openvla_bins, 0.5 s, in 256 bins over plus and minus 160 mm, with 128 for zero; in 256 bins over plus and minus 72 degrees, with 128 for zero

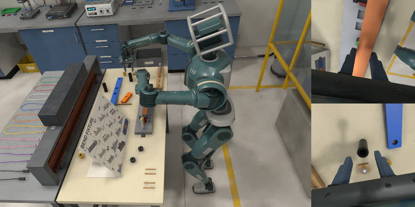R -211 -267 1791, 9 73 68, -99 3 10, 48. L -63 -20 1485, 8 74 67, 99 -2 -10, 30. Base. Camera 1099, -9 -74 -67

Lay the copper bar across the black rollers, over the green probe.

128 128 128 128 128 128 111 121 142 142 128 128 128 0 128 128 128
